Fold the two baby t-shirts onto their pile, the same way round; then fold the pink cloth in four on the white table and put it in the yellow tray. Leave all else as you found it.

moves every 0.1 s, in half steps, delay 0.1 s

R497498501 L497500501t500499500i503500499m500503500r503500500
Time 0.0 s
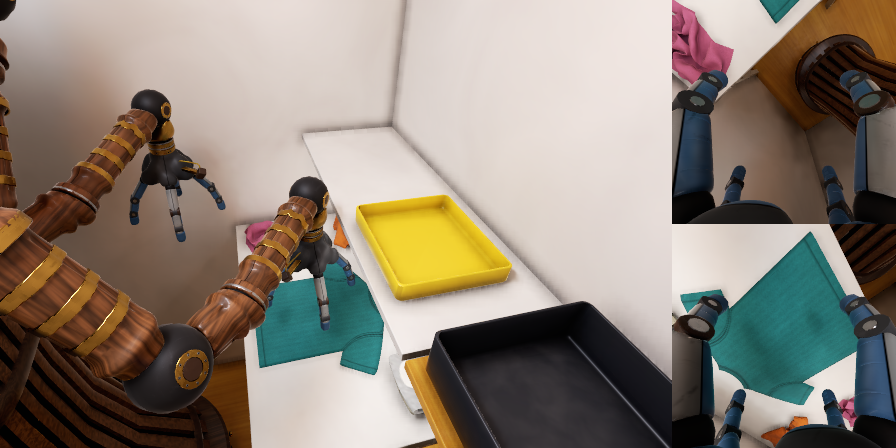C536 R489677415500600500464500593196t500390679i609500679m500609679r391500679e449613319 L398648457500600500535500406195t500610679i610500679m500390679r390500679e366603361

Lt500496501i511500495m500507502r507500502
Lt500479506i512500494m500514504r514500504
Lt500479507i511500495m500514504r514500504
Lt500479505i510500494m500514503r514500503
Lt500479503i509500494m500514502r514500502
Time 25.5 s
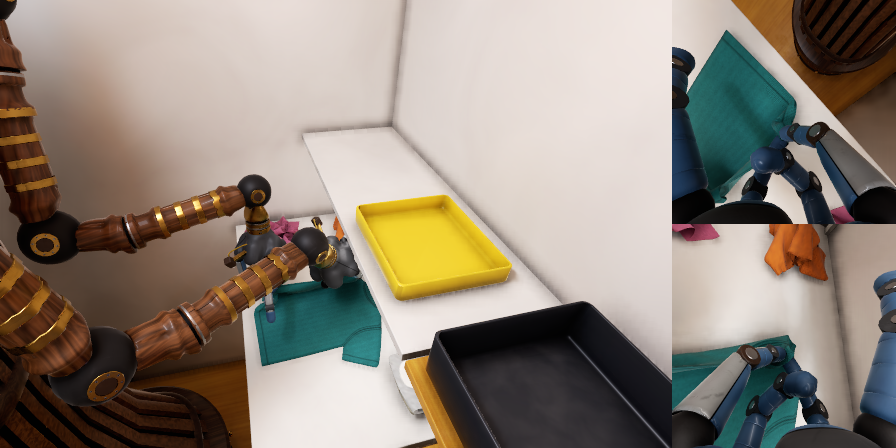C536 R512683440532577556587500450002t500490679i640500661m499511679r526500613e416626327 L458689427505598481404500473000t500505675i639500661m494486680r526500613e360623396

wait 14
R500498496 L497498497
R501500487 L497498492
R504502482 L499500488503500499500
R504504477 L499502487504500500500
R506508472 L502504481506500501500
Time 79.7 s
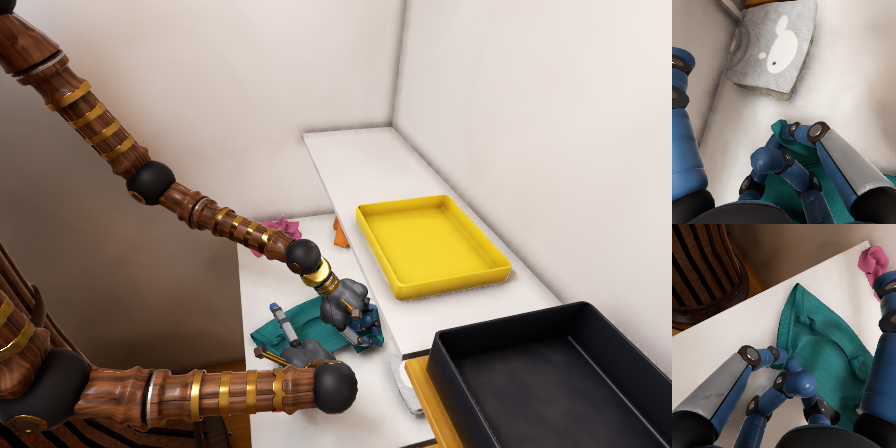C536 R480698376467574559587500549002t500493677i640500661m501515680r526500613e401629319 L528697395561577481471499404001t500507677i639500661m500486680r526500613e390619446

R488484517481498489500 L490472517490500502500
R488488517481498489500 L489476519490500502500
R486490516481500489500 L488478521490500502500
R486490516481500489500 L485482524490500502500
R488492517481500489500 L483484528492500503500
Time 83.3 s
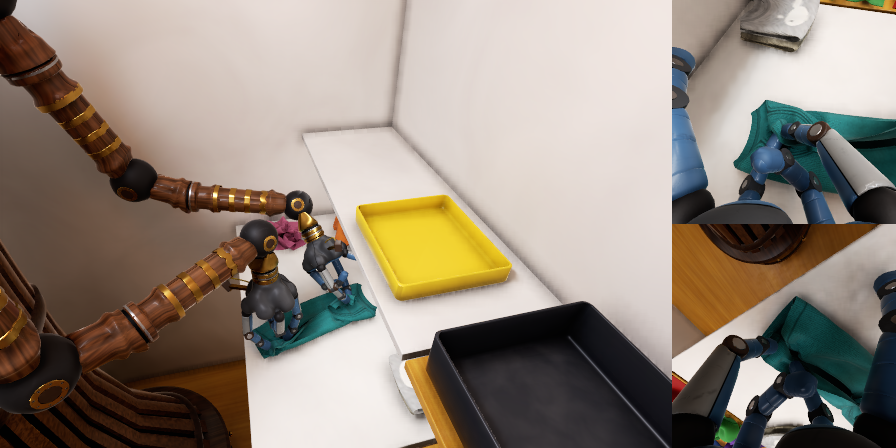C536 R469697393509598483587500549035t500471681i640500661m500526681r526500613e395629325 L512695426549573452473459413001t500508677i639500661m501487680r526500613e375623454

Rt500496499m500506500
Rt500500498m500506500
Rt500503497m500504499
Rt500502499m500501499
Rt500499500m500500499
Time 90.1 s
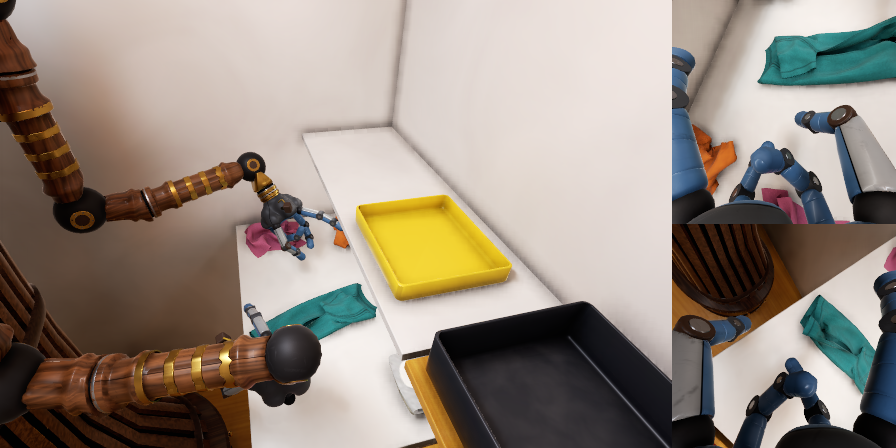C536 R471682360475587543587500549069t500426679i640500660m500514680r526500613e385629321 L482682461554578469472483406050t500535679i639500661m500465679r526500613e354629429

R499498497498496499500 L499498493503504499500
R498498495496492498500 L499500482503506499500
R496500494494486495500 L502502472503508499500
R493500490492482494500 L503502464503510499500
R492498488490476493500 L504502456503514497500
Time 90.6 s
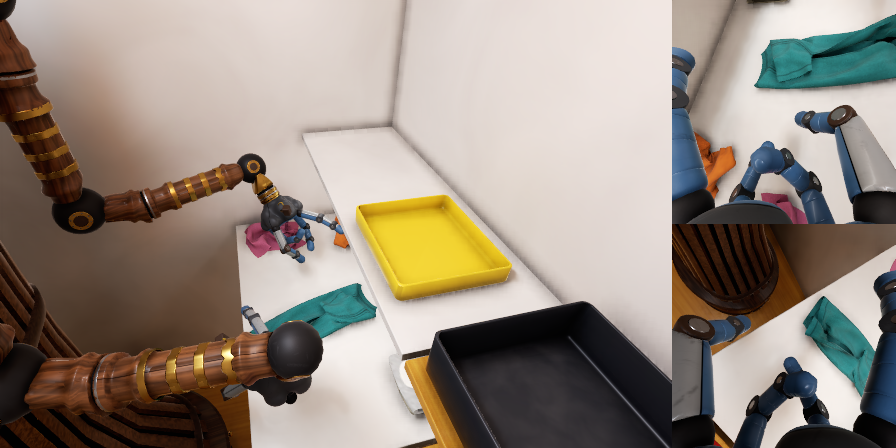C536 R471682359474589538583500556068t500425679i640500660m500513679r526500613e386629321 L482682456553579468467485407050t500535679i639500661m500465679r526500613e354629428

R492498488489472491500 L504502451504516495500
R492498488489472491500 L503504449502516496500
R491498487489472491500 L503504449502516496500
R490500489490470489500 L504504451503518497500
R488500488492470490500e493500490 L505504454503518497500
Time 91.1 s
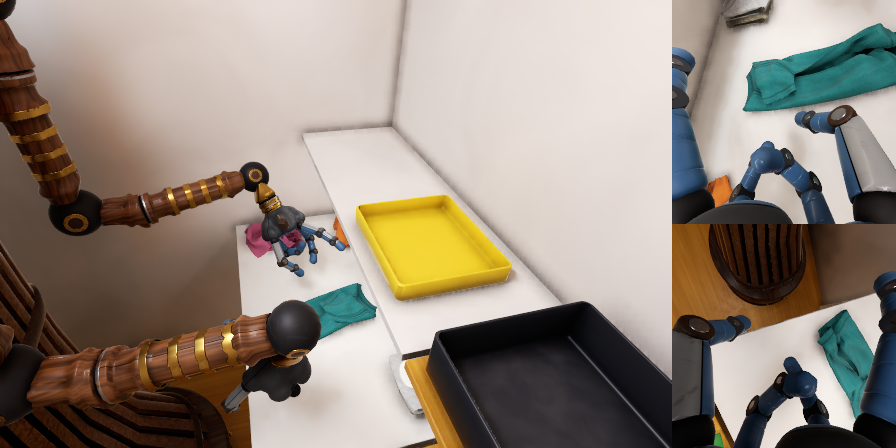C536 R469682355474594523566500575068t500425679i640500660m500513679r526500613e385629321 L484684443550578463453488413050t500535679i639500661m500465679r526500613e354629426

R487500490492470490500 L504504456502516495500
R488498492493470490500 L504504458502516495500
R488498492493470490500 L503504460502516496500
R487500494495468491500 L503506464502516496500
R486500496495468491500 L503506464502516496500
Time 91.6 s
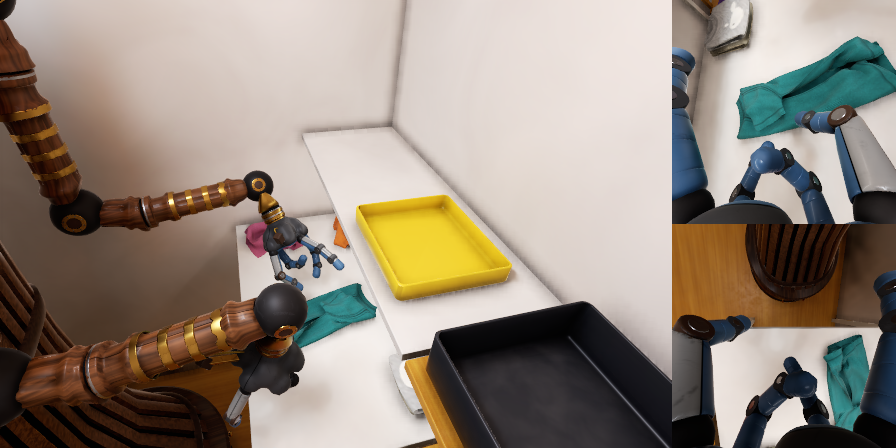C536 R466682352479597509541500591068t500425679i640500660m500513679r526500613e381629319 L485685431546578457439493421050t500535679i639500661m500465679r526500613e354629427

R484500497495468491500 L503504464502516496500
R484500497497468492500 L504506467502518496500
R484500497497470492500 L503506469502518496500
R486500498496470494500 L503506469502518496500
R484500497496468494500 L501506468502518496500
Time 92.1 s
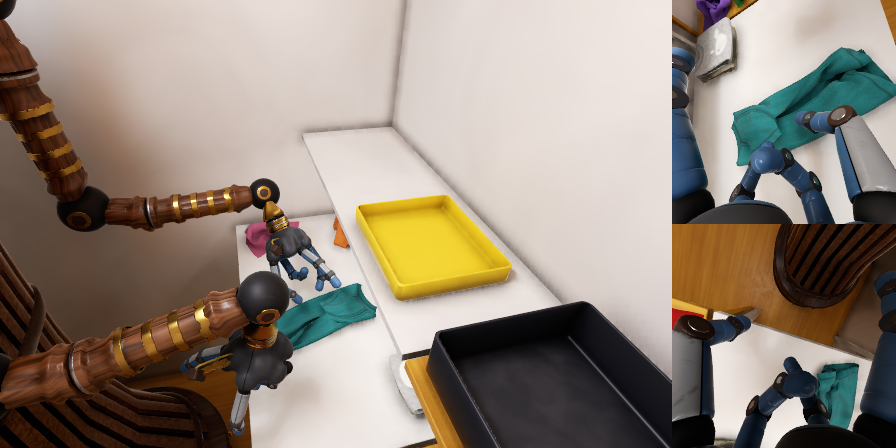C536 R463682351484599502514501599068t500425679i640500660m500513679r526500613e377629317 L487687422542577452428496431050t500535679i639500661m500465679r526500613e356629431

R484500497496468494500 L504506471502518496500
R484500497497468492500 L503506473502518496500
R484502497497468492500 L503508475501516498500
R482502496496470494500 L501508478501514498500
R484500497496470494500 L501508483499510497500
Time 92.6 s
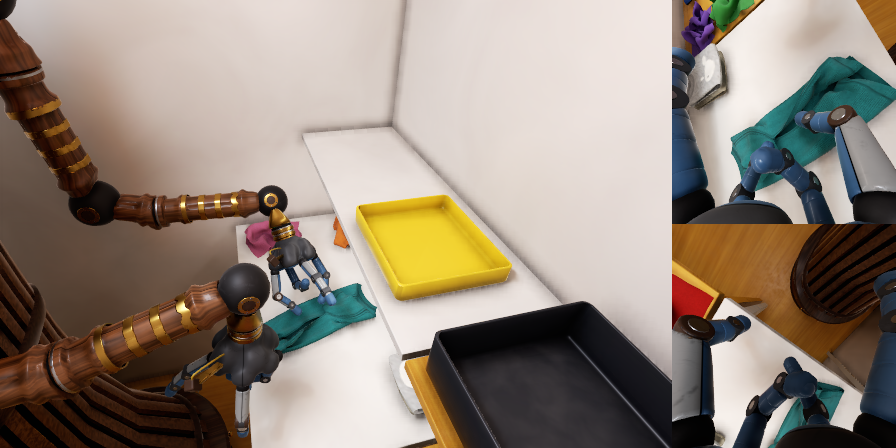C536 R459683350492599494481504598068t500425679i640500660m500513679r526500613e369627314 L488690414535577447417499445050t500535679i639500661m500465679r526500613e360628437

R482502496496468494500 L502508486499508497500e510496522
R482502496496468494500 L499508487501506498500
R482502496497468492500 L498510495
R481502498497468492500 L500510496
R481502498496468494500 L501510498
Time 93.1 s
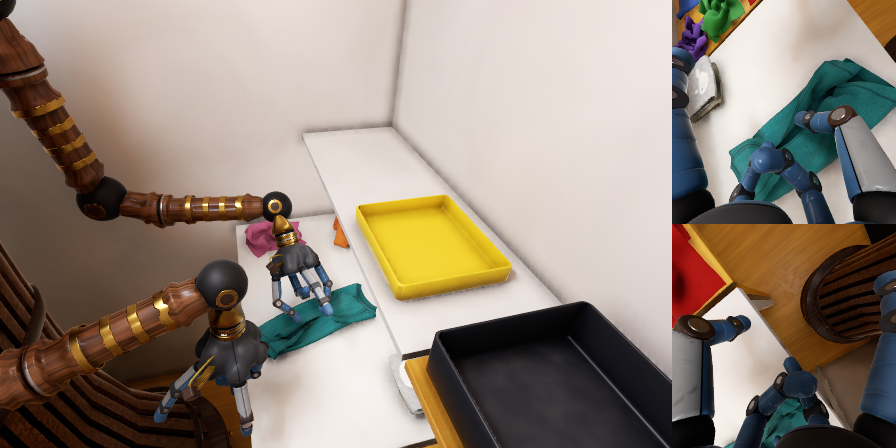C536 R456683349499599490455509589068t500425679i640500660m500513679r526500613e364626310 L488692410533577445414500449050t500535679i639500661m500465679r526500613e362628440

R483504499496470494500 L499510497
R480504500497470492500 L499512497
R479504502497468492500 L499512497
R479506502497468492500 L497512497
R481506503497474492500 L497510497
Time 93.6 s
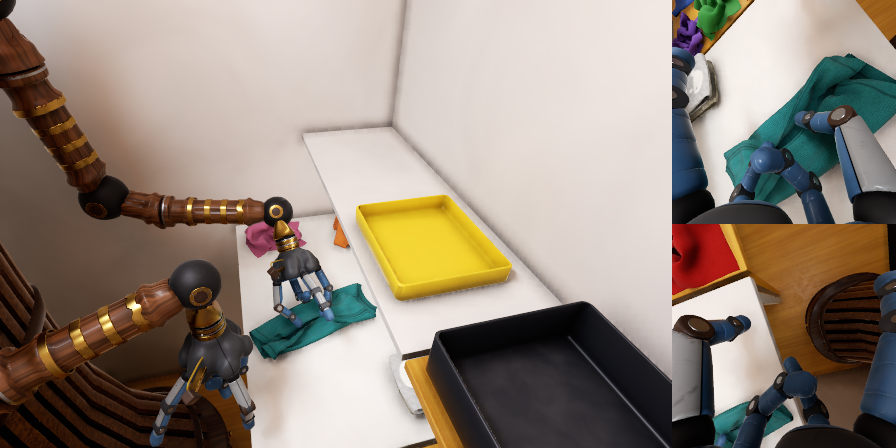C536 R451685349510599488429516569068t500425679i640500660m500513679r526500613e356622301 L488696410533577445414501449050t500535679i639500661m500465679r526500613e362628441

R484504502498478495500 L498510499
R488502501498484495500
R491502500500490496500 L497504501
R494500499499494497500 L498502499
hold
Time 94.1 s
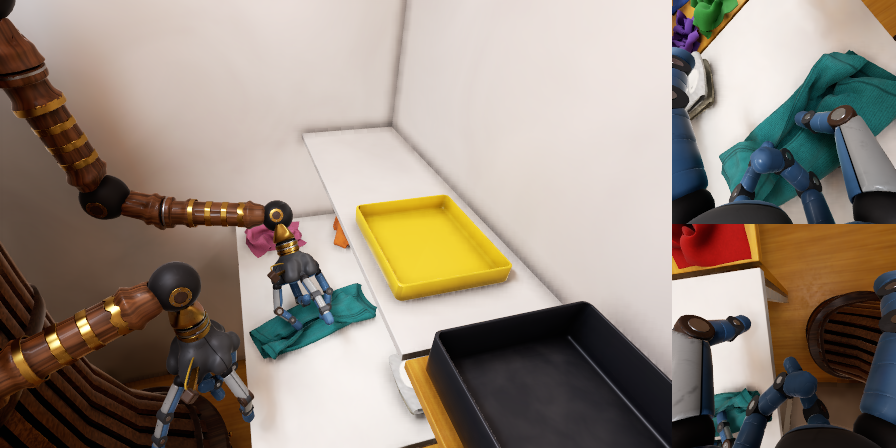C536 R448686350517598488420521556068t500425679i640500660m500513679r526500613e352620296 L488698410533577445414500449050t500535679i639500661m500465679r526500613e363628441

hold
hold
L497500501
L497502501
L498502499
L500502500
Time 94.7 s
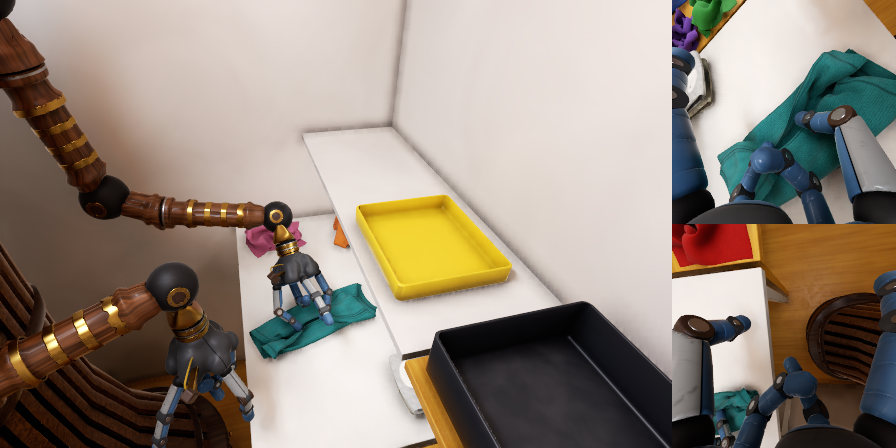C536 R448686350517598488420521555068t500425679i640500660m500513679r526500613e352620296 L488699410533577445414501449050t500535679i639500661m500465679r526500613e363628441

L500504500
L498506499
L498506499
L497504501
L497504501
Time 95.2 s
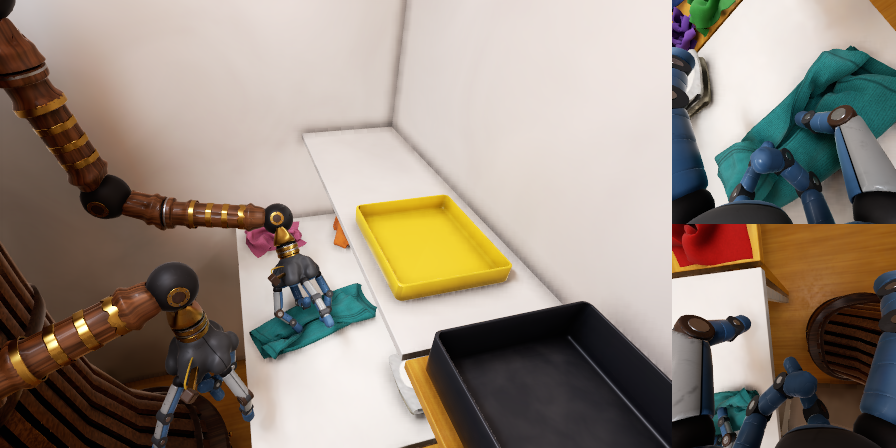C536 R448686350517598488420521555068t500425679i640500660m500513679r526500613e352620296 L489700410533577445414501449050t500535679i639500661m500466679r526500613e363628441

hold
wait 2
L498502499
L498504499
hold
hold
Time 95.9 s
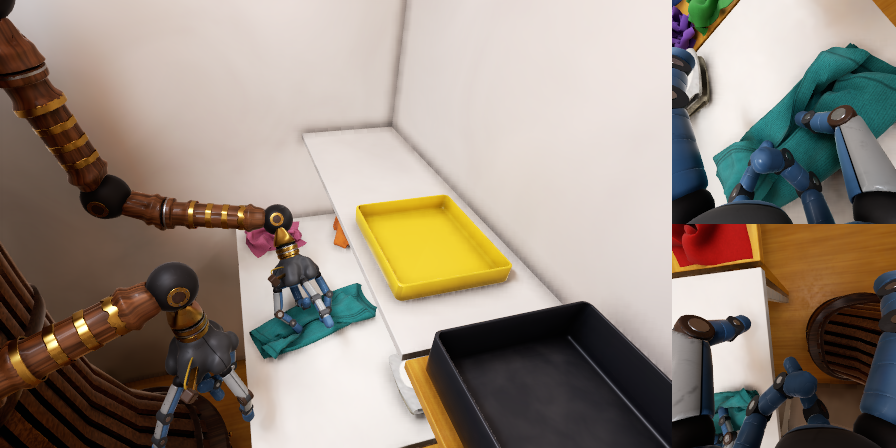C536 R448686350517598488420521555068t500425679i640500660m500513679r526500613e353620296 L488701410533577445414501449049t500535679i639500661m502466679r526500613e363628441

L495502496500502500500
L493502492500504500500
L491502487499504502500
L489502482499506502500
L486502478500506500500
L484502477500508500500
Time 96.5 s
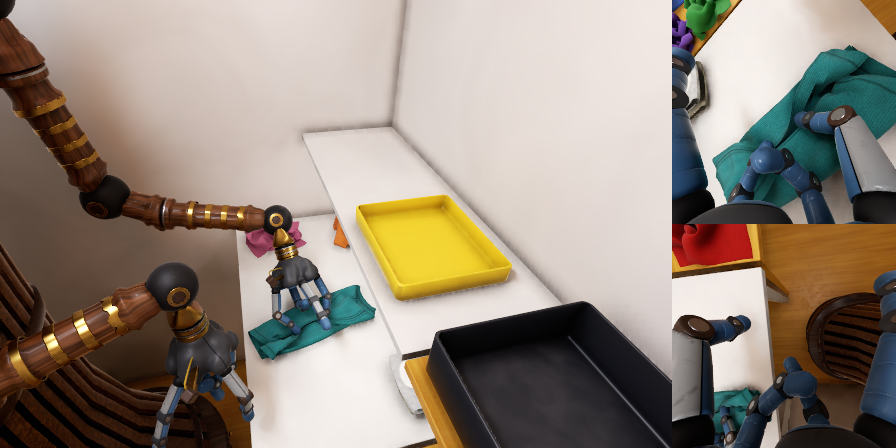C536 R448686350517598488420521555068t500425679i640500660m500513679r526500613e353620296 L487701408531577444412501452049t500534679i639500661m502466679r526500613e363628441

L483502475500508500500
L483502475499508502500
L483502475499508502500
L483502475500508500500
L481502474500510500500
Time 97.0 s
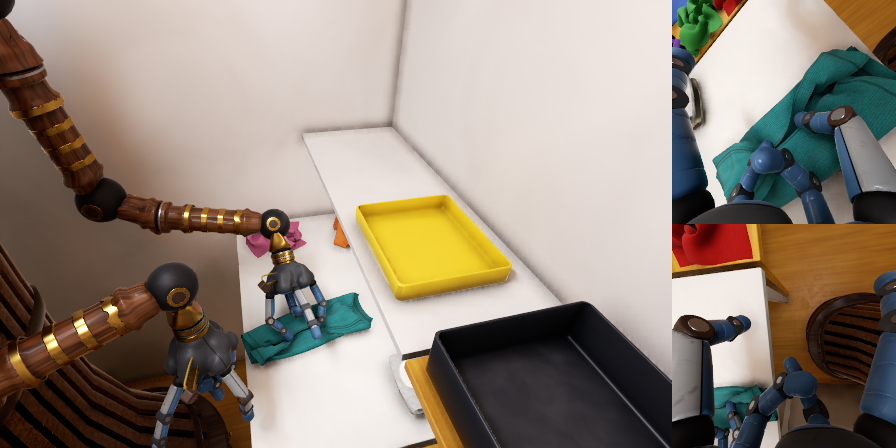C536 R448686350517598488420521555068t500425679i640500660m500513679r526500613e353620296 L483701401527576442409501458049t500534679i639500661m502466679r526500613e361628437

L481502474501510503500
L483502475501508503500
L483502475500508500500
L481502474500508500500
L481502474499508502500
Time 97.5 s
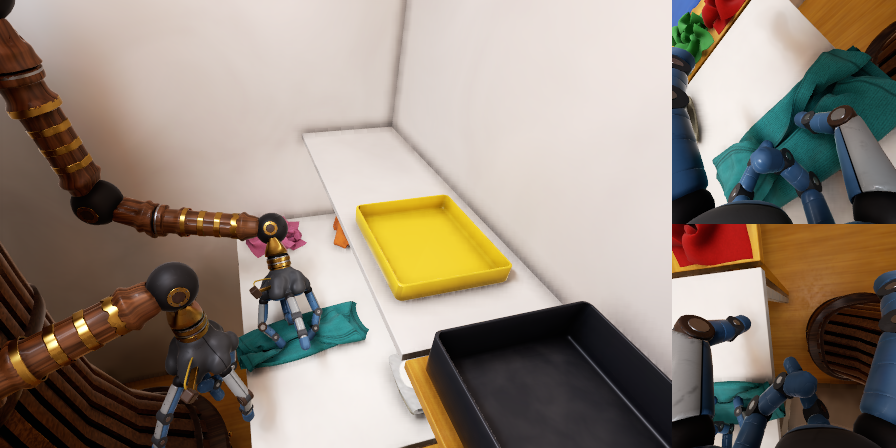C536 R448686350517598488420521555068t500425679i640500660m500513679r526500613e353620296 L479701395523577440406501465049t500534679i639500661m502466679r526500613e360628435

L483502475499508502500
L483502475500508500500
L484502477500508500500
L487502481499506502500
L490502484499506502500
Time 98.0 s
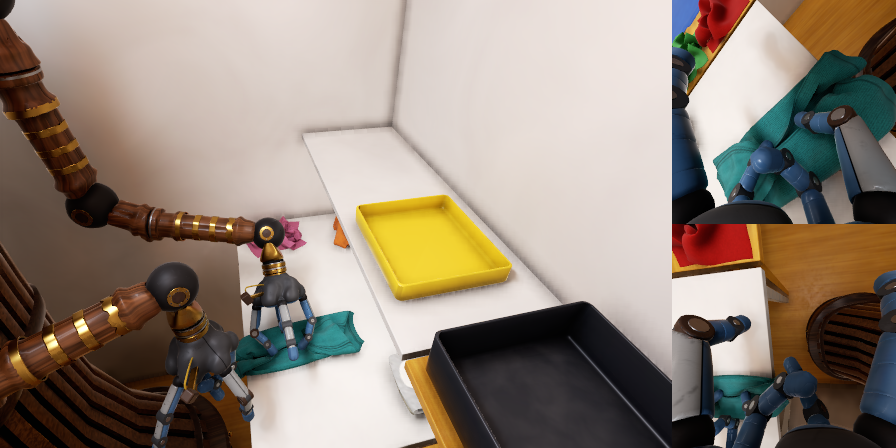C536 R448686349517598488420521556068t500425679i640500660m500513679r526500613e353620296 L475701390519577439404501472049t500534679i639500661m502466679r526500613e359629433

L492502490
L494502493500502500500
hold
hold
hold
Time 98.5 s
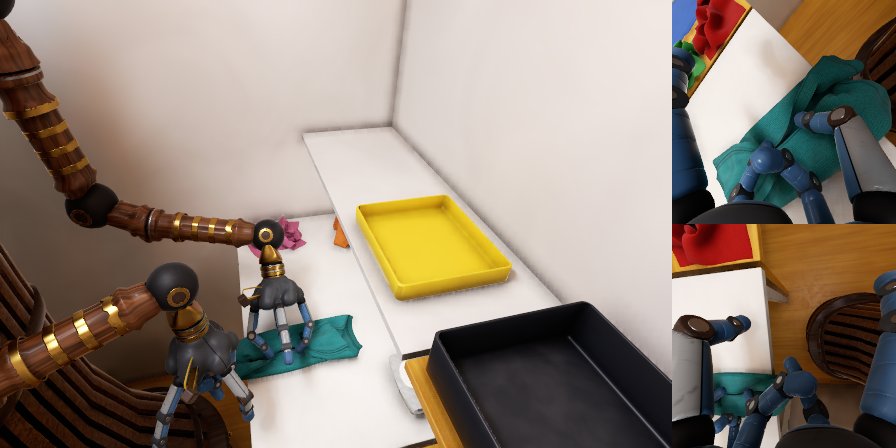C536 R448686350517598488420521555068t500425679i640500660m500513679r526500613e353620296 L474701388518576438404501474049t500534679i639500661m502466679r526500613e359629433

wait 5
R497500503500496500500 L496496498
R493502506499490497500 L496490498
R492502507498486495500e491496491 L497480501
R489502510496482494500e490494489 L497472503
R485504513495476491500 L497468507
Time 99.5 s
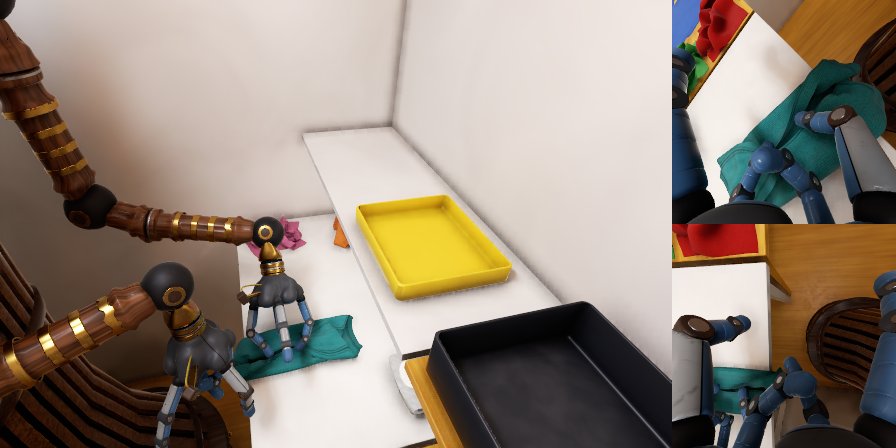C536 R447686351521597488415524547068t500425679i640500660m500513679r526500613e351620294 L473698388517577438404501474050t500535679i639500661m500465679r526500613e358629432

R483506519496470489500 L496464509
R484508521497470488500 L496464514
R481510522497470488500 L494468517
R480510524498470486500 L495470531
R480510526498470486500 L497470545
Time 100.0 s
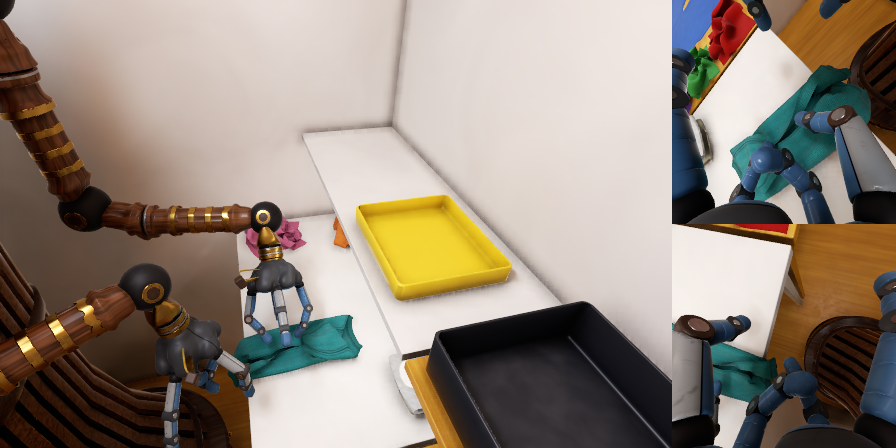C536 R443689357534594492409535520068t500425679i640500660m500513679r526500613e350616285 L473689393518577438404501473050t500535679i639500661m500465679r526500613e357629430

R479512528498470486500 L498470563
R479512532499472487500 L496474577
R479514532500472485500 L494480583
R481518533501474483500 L489484583
R484524536503474484500 L484490579
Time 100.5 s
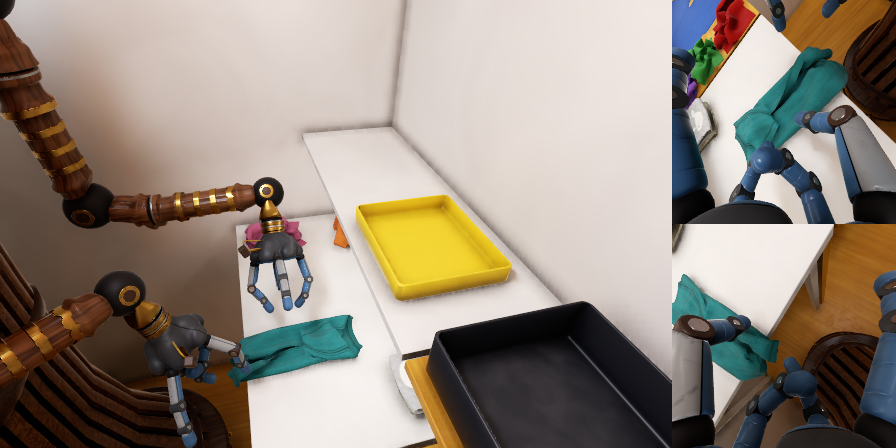C536 R439692365546589501411546497068t500425679i640500660m500513679r526500613e351614279 L472683411518576438404501473050t500535679i639500661m500465679r526500613e358629433

R485528537504474482500 L481496572
R488530532504476482500 L483500562
R488528527504482486500 L485500553
R490524522505486489500 L487498538
R493518515504490491500e498500499 L492498527
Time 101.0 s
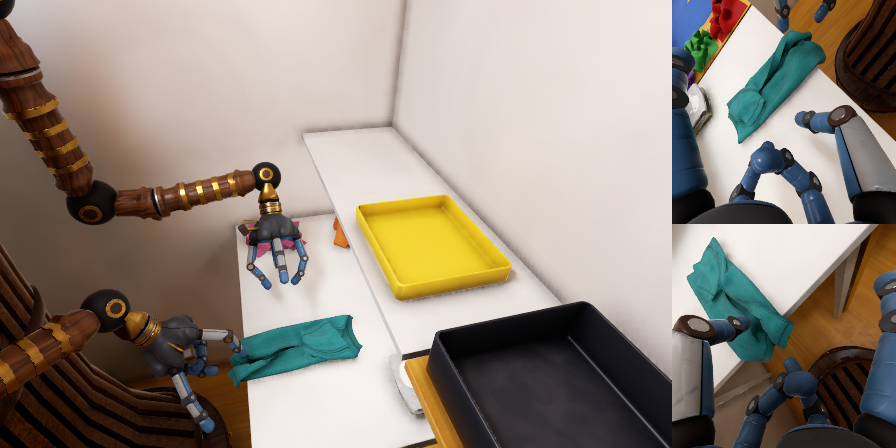C536 R436700375558580514422560480068t500425679i640500660m500513679r526500613e354614274 L468682430518576438404501474050t500535679i639500661m500465679r526500613e358629437

R495510506 L494500513
hold
hold
hold
hold
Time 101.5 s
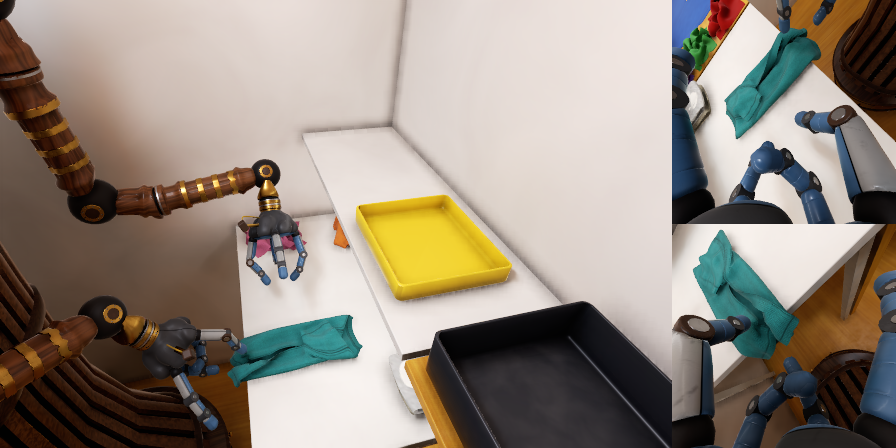C536 R436701376559579516424561479068t500425679i640500660m500513679r526500613e353614275 L467682431517577438404500474050t500535679i639500661m500465679r526500613e358629437

hold
L501498498
R501500498
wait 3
Rt500498500m500505502r498500509
Rt500489502i502500499m500528508r472500547
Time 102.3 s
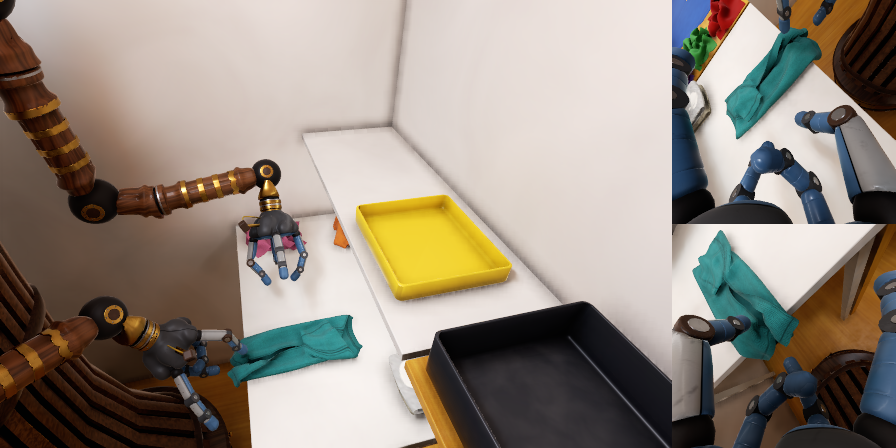C536 R436701376559579516424561479069t500425679i640500660m500513680r525500615e353614275 L467682431517577438404500474050t500535679i639500661m500465679r526500613e358629438

Rt500479502i504500498m500562508r401500571
Rt500473500i501500501m500577501r349500540
Rt500478498i500500501m500568493r362500498
Rt500487498i502500499m500543490r418500474
hold
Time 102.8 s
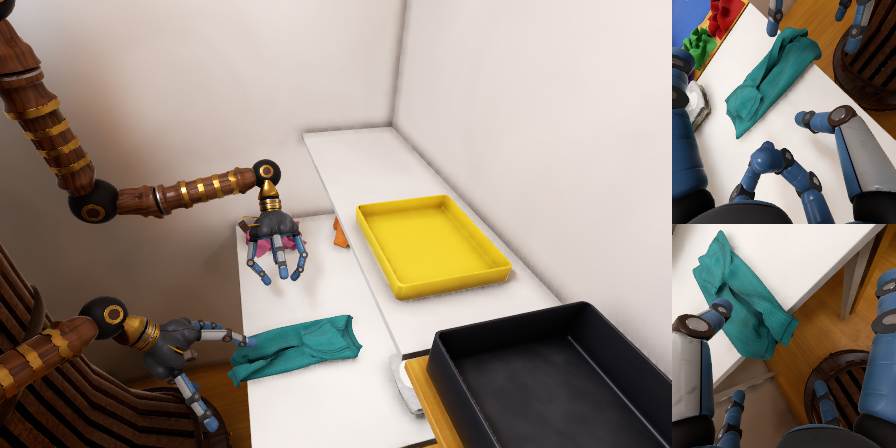C536 R436701376559579516424561479190t500393679i644500659m500602682r367500667e353614275 L467682431517577438404500474050t500535679i639500661m500465679r526500613e358629438

Rt500497499r487500490
hold
hold
Rt500487494m500494502
Rt500488494m500486504
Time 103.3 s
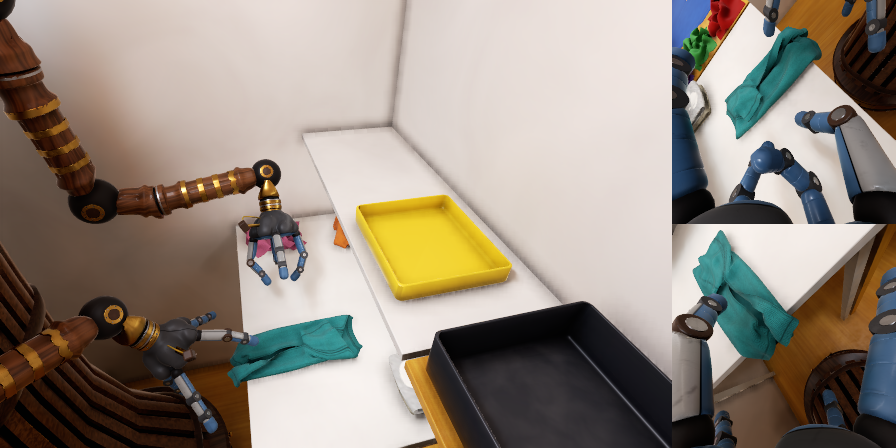C536 R436701376559579516424561479196t500386677i646500658m500609679r354500658e353614275 L467682431517577438404500474050t500535679i639500661m500465679r526500613e358629438

Rm500486504
Rm500486503
Rm500486503
Rm500486502
Rm500488502
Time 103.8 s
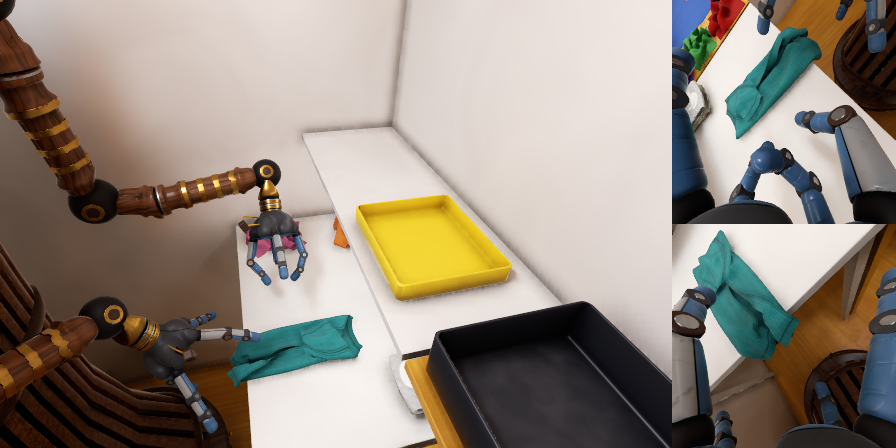C536 R436701376559579516424561479189t500378673i646500658m500586684r354500658e353614275 L467682431517577438404500474050t500535679i639500661m500465679r526500613e358629438

Rm500489502
Rm500491502
Rm500490501
Rm500490501
Rt500499500m500490501
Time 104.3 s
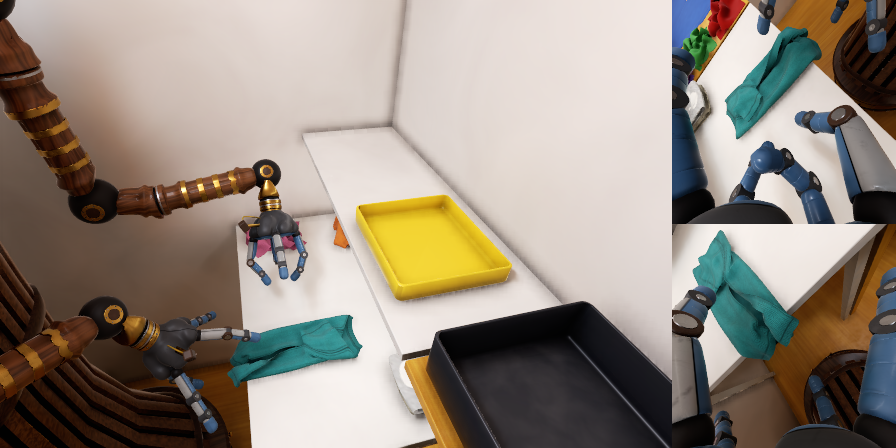C536 R436701376559579516424561479174t500378673i646500658m500571687r354500658e353614275 L467682431517577438404500474050t500535679i639500661m500465679r526500613e358629438

Rm500491501
R497504501t500499499m500490500
R497508501501500498500t500499499m500490500
R498514499502500496500m500490500
R500518500502500496500t500499500m500491500
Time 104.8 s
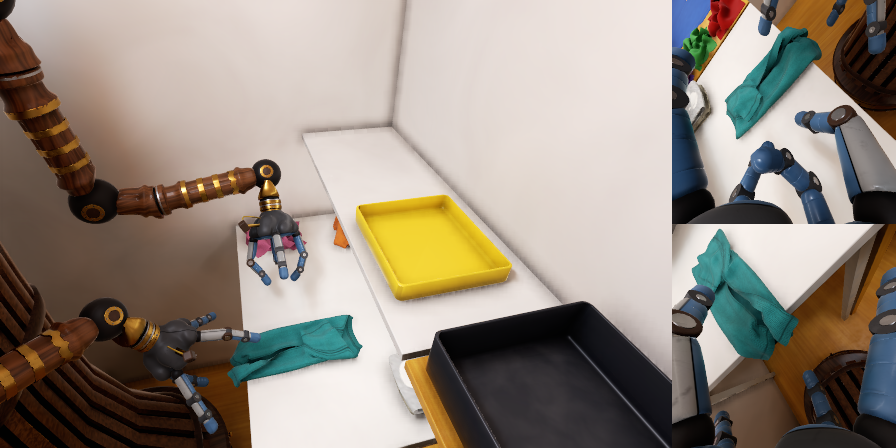C536 R436703376560578517424562479162t500376672i646500658m500557687r354500658e353614275 L467682431517577438404500474050t500535679i639500661m500465679r526500613e358629438

R501526503500500496500t500499500m500490500
R501528503500500496500t500498500m500490499
R502530501502500496500m500490499
R504532502502500496500t500498499m500490498
R508530501502500496500m500490498
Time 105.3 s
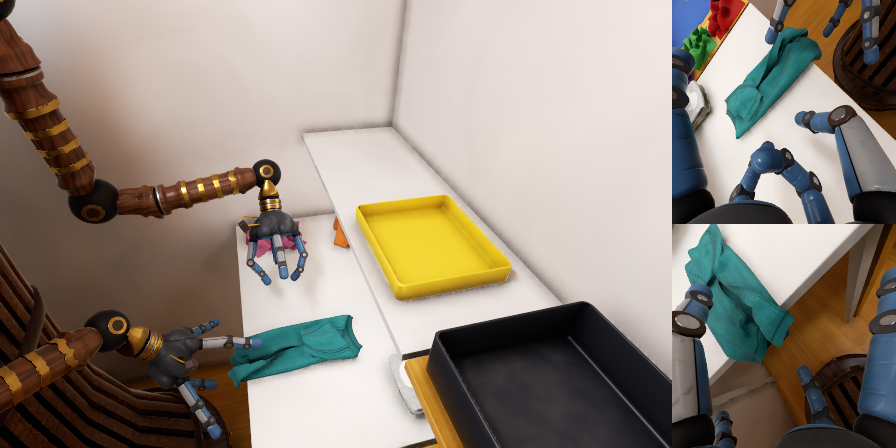C536 R437710377563576517427565480150t500374671i646500658m500543687r354500658e354615277 L467682431517577438404500474050t500535679i639500661m500465679r526500613e358629438

R508528501m500491498
R510522502501500498500t500499500m500492499
R510518502t500499500m500492499
R505514502m500492498
R504510502t500499499m500491497
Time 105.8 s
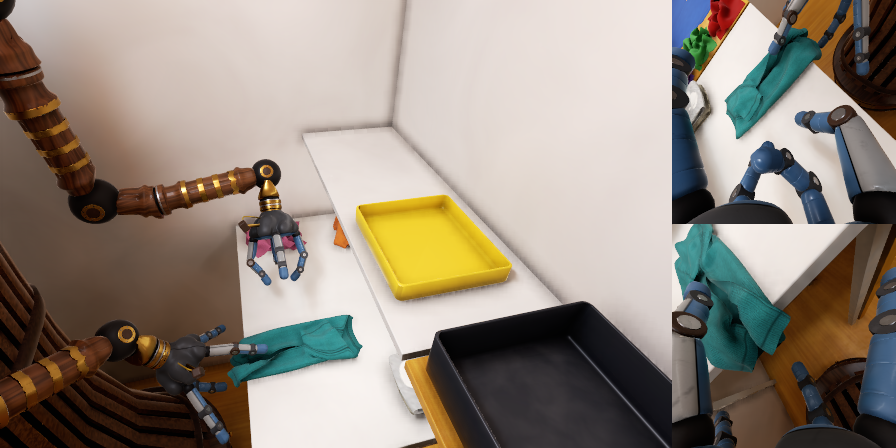C536 R440718378564575517428566481137t500372671i646500658m500528684r354500658e357618281 L467682431517577438404500474050t500535679i639500661m500465679r526500613e358629438

Rm500491497
Rm500492498
Rt500499500m500492498
Rm500492498
Rm500494498
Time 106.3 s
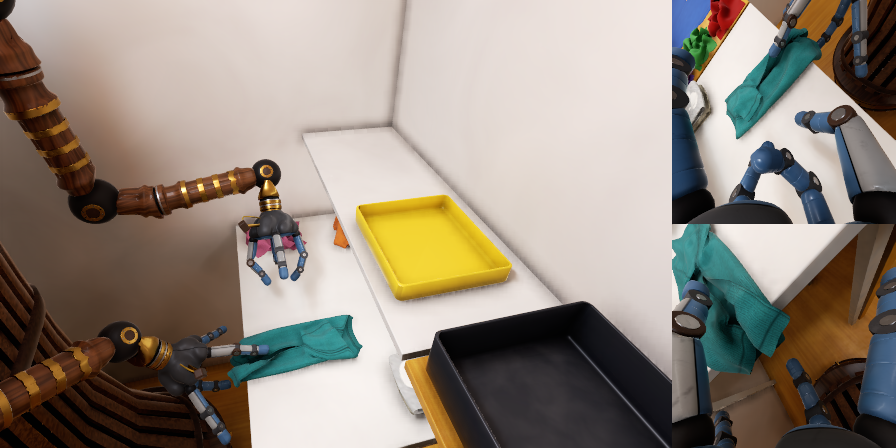C536 R440718378564575517428566480127t500370670i646500658m500517681r354500658e357618281 L467682431517577438404500474050t500535679i639500661m500465679r526500613e358629438

R503500499
R508500501
R512498503
R515498505
R520498505
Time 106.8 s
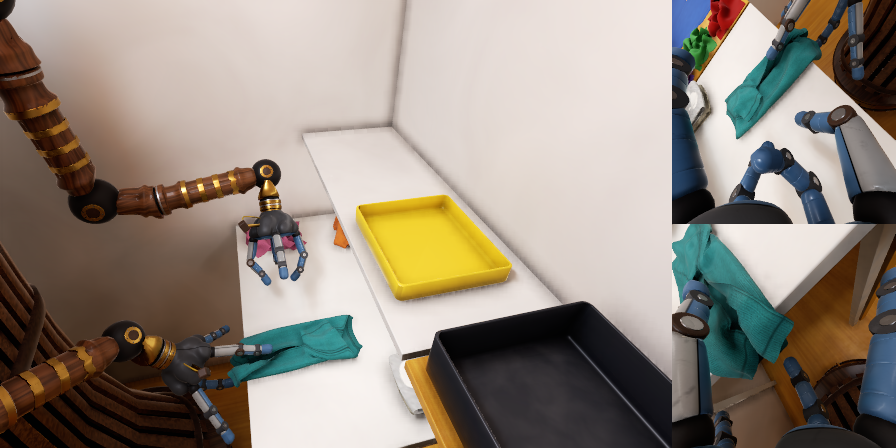C536 R443718379564575517428566480123t500370670i646500658m500513679r354500658e358619282 L467682431517577438404500474050t500535679i639500661m500465679r526500613e358629438

R524498506
R524496506
R521492507
R512484503
R503476499
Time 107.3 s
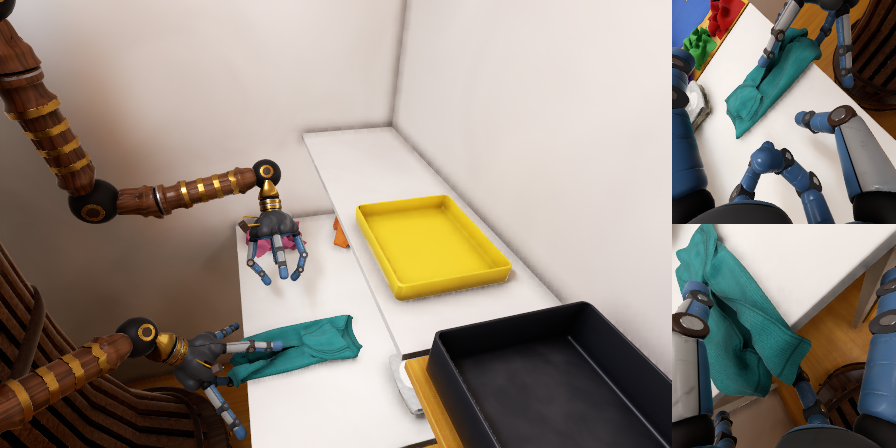C536 R449716380564575517428566480123t500370670i646500658m500513679r354500658e361620284 L467682431517577438404500474050t500535679i639500661m500465679r526500613e358629438

R499472497
R498470499
R497470501
R496472498
R496472498
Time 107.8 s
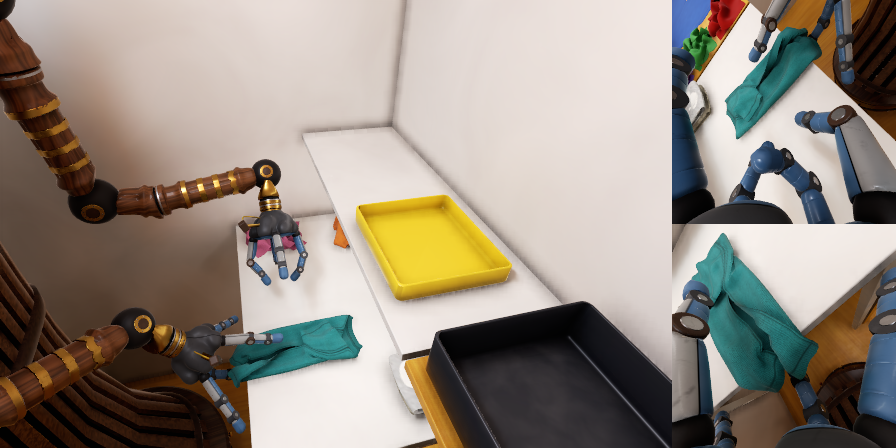C536 R448709380564575517428566480123t500370670i646500658m500513679r354500658e359619281 L467682431517577438404500474050t500535679i639500661m500465679r526500613e358629438

R496472498
R495476498
R496478500
R496484500
R498488499
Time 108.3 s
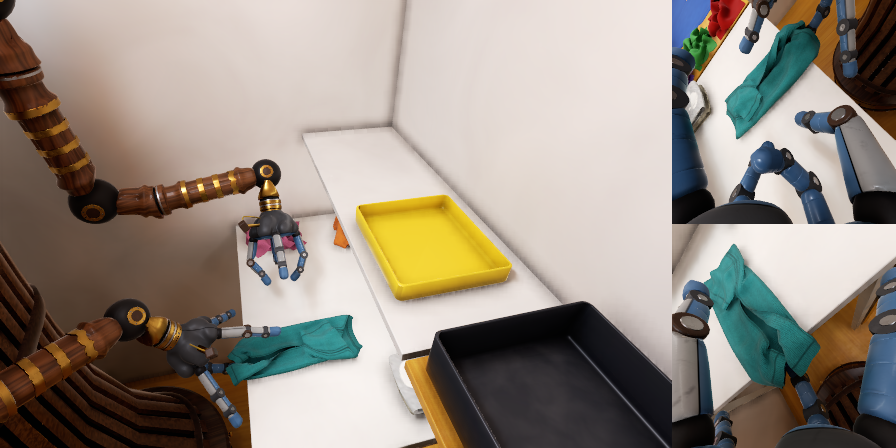C536 R448703380564575517428566480123t500370670i646500658m500513679r354500658e358618279 L467682431517577438404500474050t500535679i639500661m500465679r526500613e358629438

R498494499
hold
hold
Rt500514507m500495498
Rt500513507
Rt500523510
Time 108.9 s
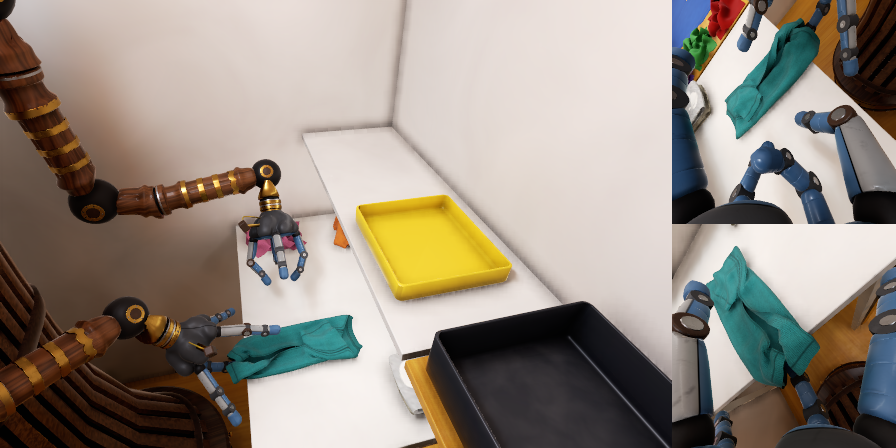C536 R448702380564575517428566480113t500378674i646500658m500510678r354500658e358617279 L467682431517577438404500474050t500535679i639500661m500465679r526500613e358629438

Rt500524509
Rt500525508
Rt500526505
Rt500526503
Rt500526502
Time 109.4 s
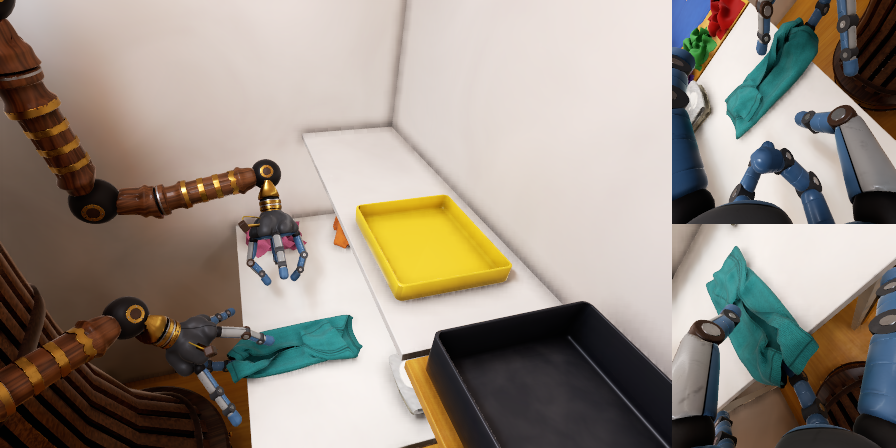C536 R448702380564575517428566480077t500412686i646500658m500508677r354500658e358617279 L467682431517577438404500474050t500535679i639500661m500465679r526500613e358629438

Rt500521501
Rt500518500
Rt500518499
Rt500517499
Rt500516498
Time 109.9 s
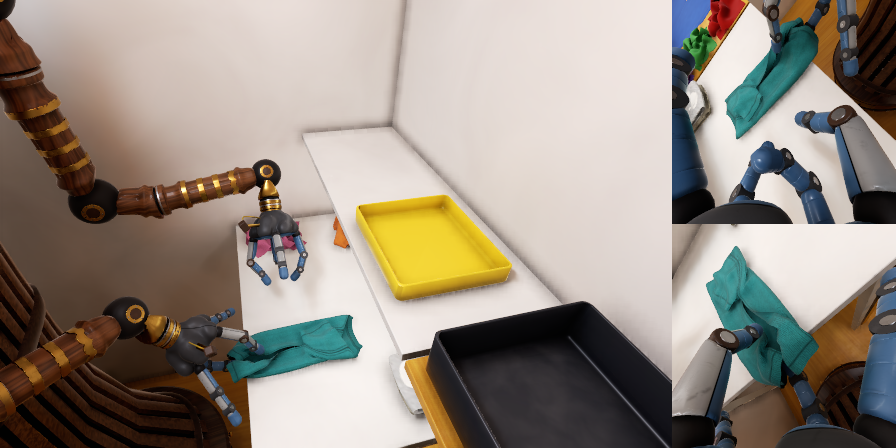C536 R448702380564575517428566480038t500451687i646500658m500508677r354500658e358617279 L467682431517577438404500474050t500535679i639500661m500465679r526500613e358629438

Rt500516498
Rt500516497
Rt500516496
Rt500516495
Rt500516495
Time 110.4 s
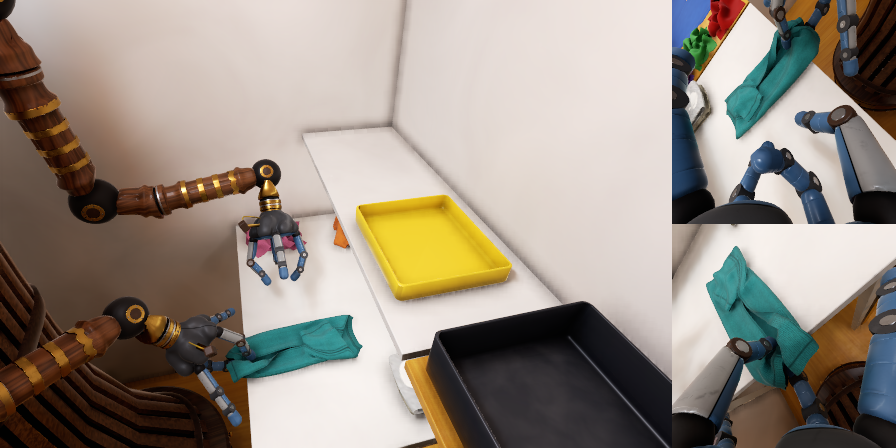C536 R448702380564575517428566480012t500476683i646500658m500508677r354500658e358617279 L467682431517577438404500474050t500535679i639500661m500465679r526500613e358629438

Rt500515495
Rt500511496
Rt500508496
hold
hold
hold
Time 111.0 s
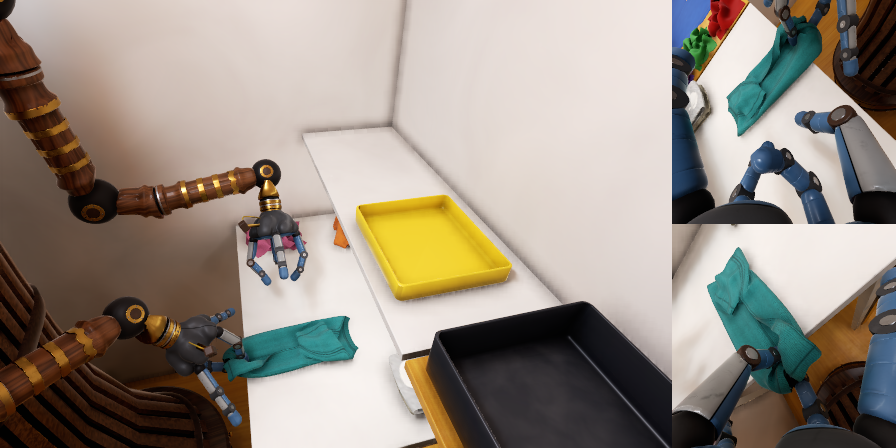C536 R448702380564575517428566480002t500490679i646500658m501512679r354500658e358617279 L467682431517577438404500474050t500535679i639500661m500465679r526500613e358629438

R498498499 L496498505502500501500
R498496499 L492498512
R498492499 L489498519504500500500
R498488499 L486498522506500501500
R498482499 L482498529506500501500
R500478500499500502500e494496499 L480498535507500503500
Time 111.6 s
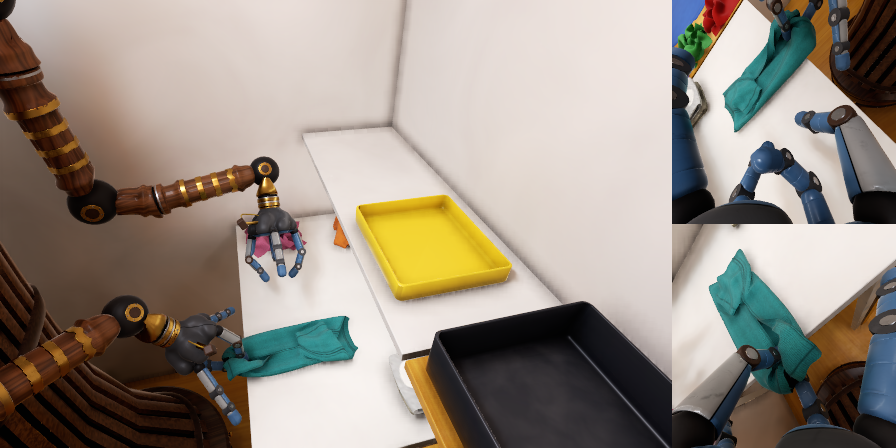C536 R448700380564575517428566480002t500490679i646500658m501512679r354500658e358617278 L465682436517579441404501474050t500535679i639500661m500465679r526500613e357629437

R502474501 L479498537509500504500
R504472502499500502500 L479498537510500502500
R507468503498500504500 L480498535510500502500
R514462504498500505500 L481498533510500502500
R520462505499500508500 L480498530509500504500
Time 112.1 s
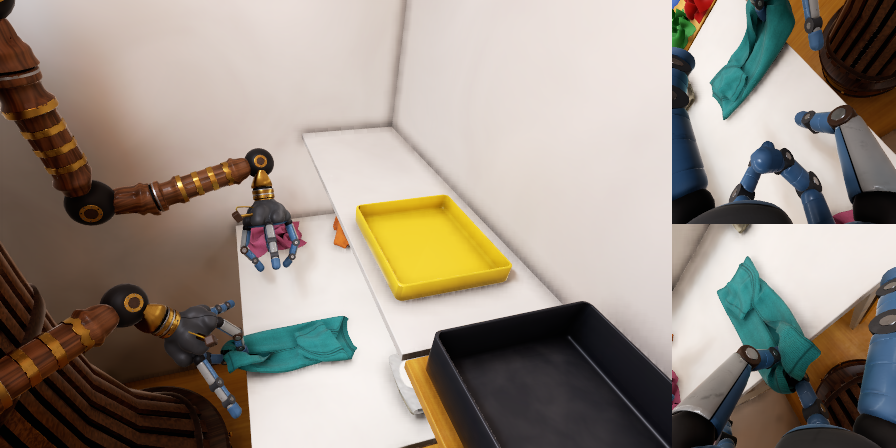C536 R449693380562576517426565480002t500490679i646500658m501512679r354500658e358617279 L460682445515583447404501473050t500535679i639500661m500465679r526500613e357629436

R521464507499500508500 L481498529509500504500
R525464509498500510500 L481498527508500501500
R527466508497500512500 L482498525507500503500
R529468509497500512500 L483498523505500502500
R533470510497500512500 L485498519505502502500
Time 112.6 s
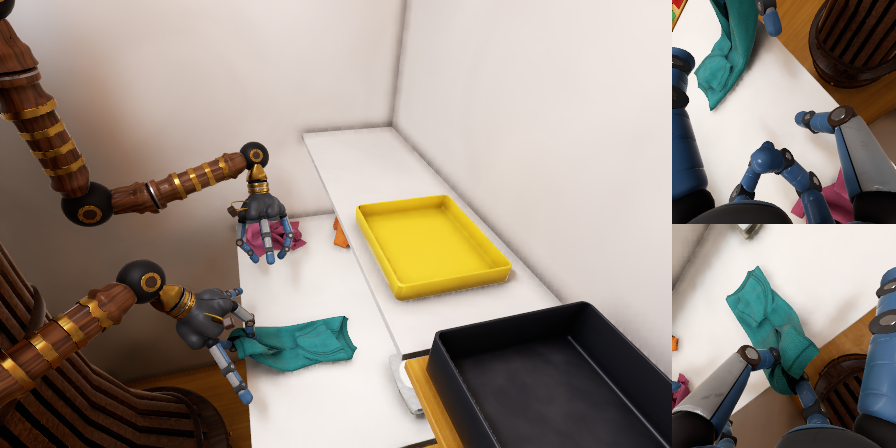C536 R456683382554583515420556478002t500490679i646500658m501512679r354500658e363620284 L455682454513588454404500473050t500535679i639500661m500465679r526500613e356629435

R534476511497500512500 L486498516
R537478510494500513500 L489498515504500500500
R537482510496500514500 L488498512506500501500
R539486511496502514500 L490498507
R541490512495502515500 L491500505504500502500
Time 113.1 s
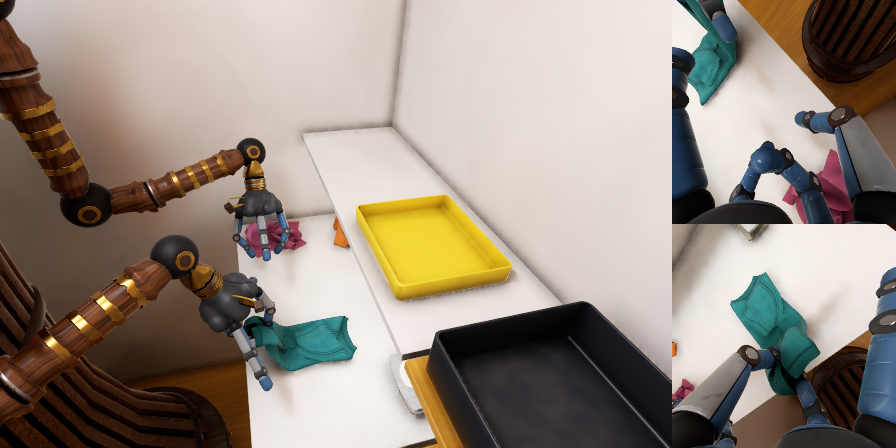C536 R465678385544589512414546476003t500490679i646500658m501512679r354500658e372625296 L452682459512590457403501474050t500535679i639500661m500465679r526500613e355629434

R541492512495500515500 L492500503504500502500
R541492512496500514500 L495498502
R542494510496500514500 L495498502502500501500
R542498510496500514500 L496498505
R542502510497500512500 L497498503
